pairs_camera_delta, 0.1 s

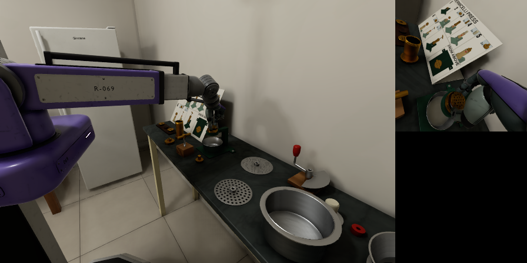R 69 -27 841, 4 92 40, 35 -39 85, 33, tips 16 22 122, 24 70 123, 7 71 123, -8 28 64, -17 31 56. Base. Camera 447, -3 -92 -40

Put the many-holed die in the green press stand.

position x=+0 y=+0 z=+0 grip=-15 thumb thumb_x=+0 thumb_y=+9 thumb_z=-2 index index_x=-1 index_y=-6 index_z=-1 middle middle_x=+0 middle_y=-3 middle_z=-1 ring ring_x=+0 ring_y=+0 ring_z=-1 little little_x=+1 little_y=+0 little_z=+1
